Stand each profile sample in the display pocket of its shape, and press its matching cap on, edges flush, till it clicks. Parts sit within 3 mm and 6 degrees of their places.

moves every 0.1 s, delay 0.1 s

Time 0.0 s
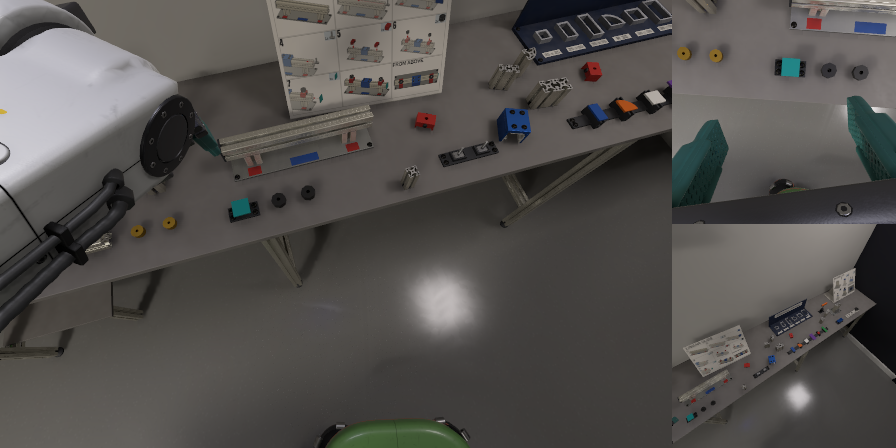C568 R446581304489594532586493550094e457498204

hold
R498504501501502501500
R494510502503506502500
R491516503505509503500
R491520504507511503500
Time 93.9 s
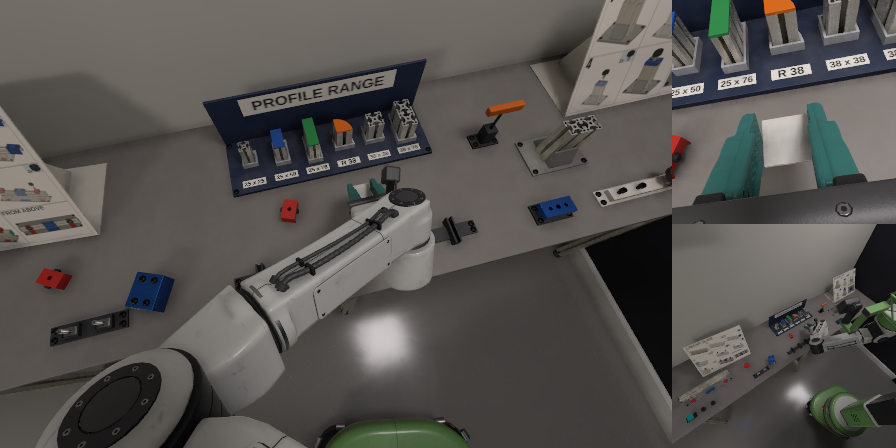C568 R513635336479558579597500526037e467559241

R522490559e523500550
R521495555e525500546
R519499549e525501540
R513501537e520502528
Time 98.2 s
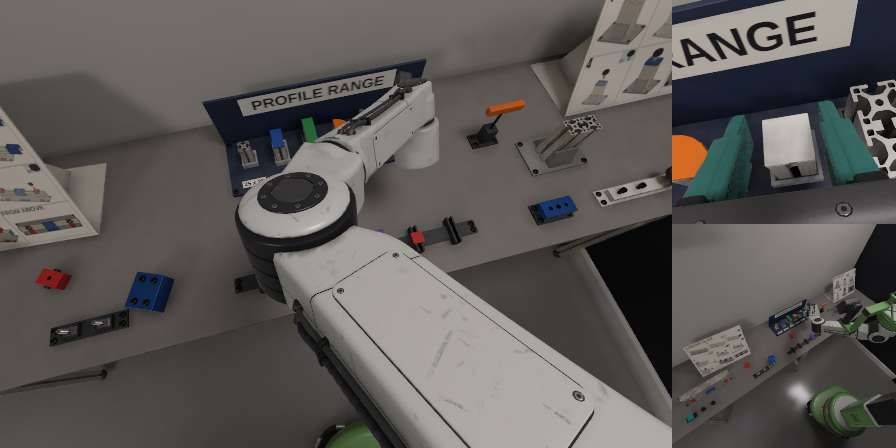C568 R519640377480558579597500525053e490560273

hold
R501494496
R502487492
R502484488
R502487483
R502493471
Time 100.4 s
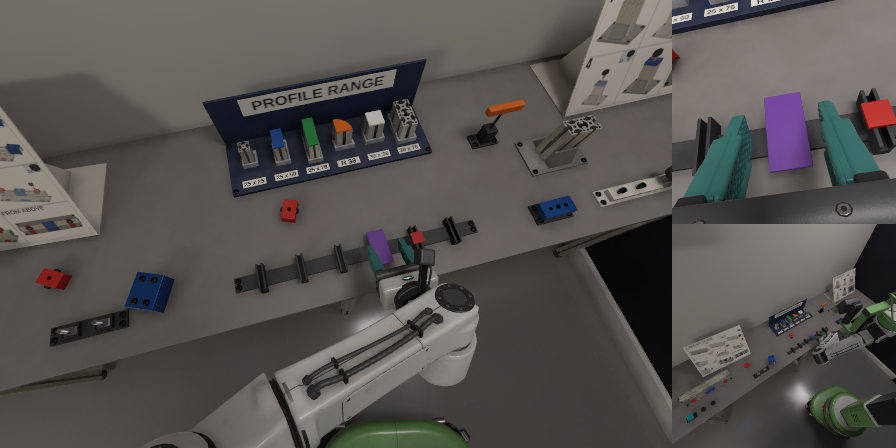C568 R522644296480558579597500525053e467567220

hold
hold
hold
R497506506
R495513512
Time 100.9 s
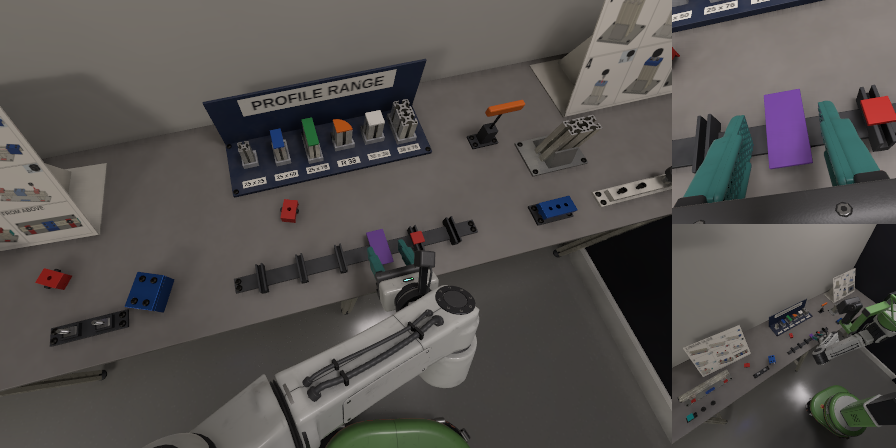C568 R521645297480558579597500525053e467567220

R495515514501500500500
R497512511501500500473
R498507506500500500500
R499503502
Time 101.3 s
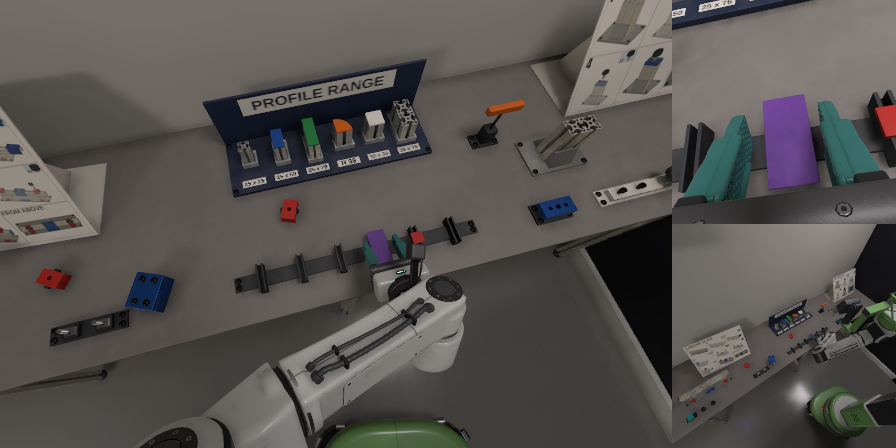C568 R520650301480557580597500525053e468569223

R500501500
hold
hold
hold
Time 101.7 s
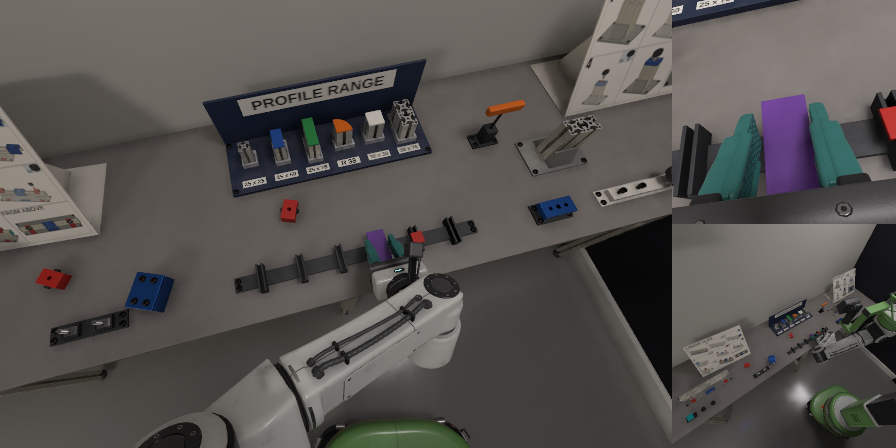C568 R520651301480557579597500525037e469569223

hold
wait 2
R500492500
R501484501
R502481507
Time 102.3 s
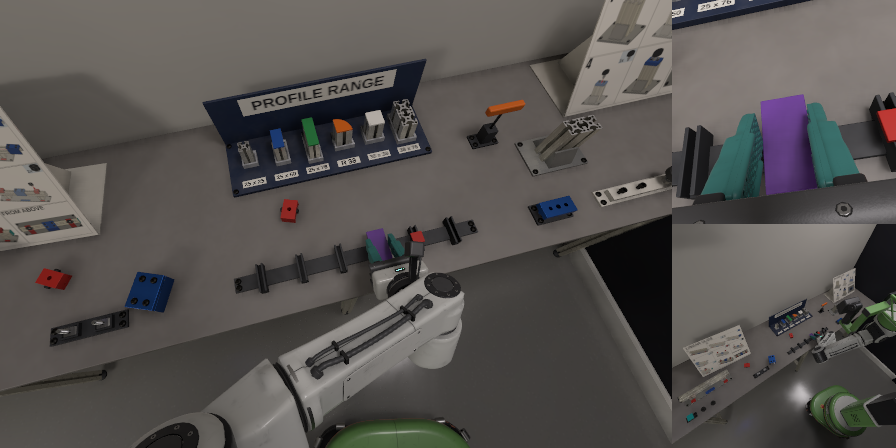C568 R520647301480557579597500525037e468568223

R505483515
R511484530e505502521
R515485544e510505531
R518486553e515506540
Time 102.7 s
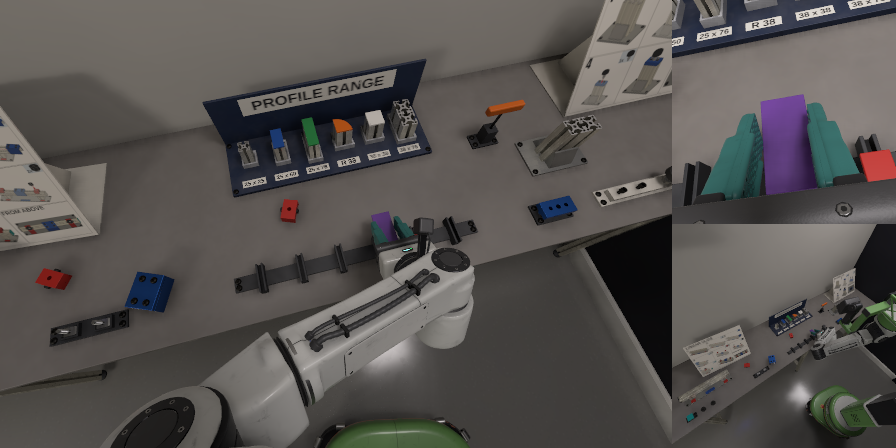C568 R524640316479557579597500525037e469568232

R519486557e518504544
R520486558e521503545
R520486559e522500545
R520488559e525499544
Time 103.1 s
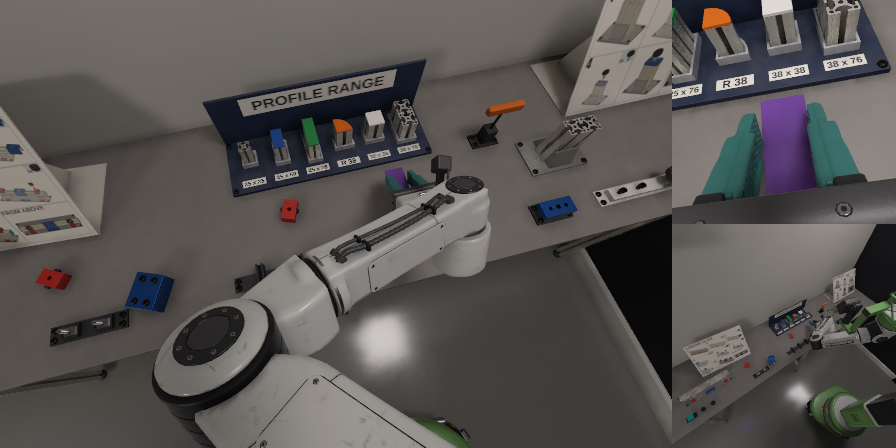C568 R532635338479557579597500525037e477569251

R520490559
R519495555
R517499549
R512502536
